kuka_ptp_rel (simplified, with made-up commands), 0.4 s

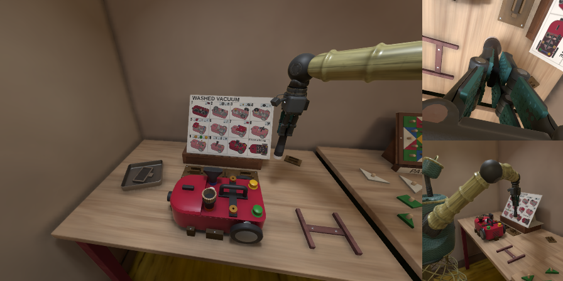R joints 134 28 58 94 -53 -82 -49, 745 -78 341, 1 -1 -100, 98 20 1, 10. Torso joints 590. Base. Camera 135 29 625, 81 28 -52, 33 -94 0

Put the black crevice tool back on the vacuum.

PTP_REL {A1 2.65, A2 -3.35, A3 1.92, A4 6.17, A5 2.83, A6 2.92, A7 7.86}
GRIP(7.1)
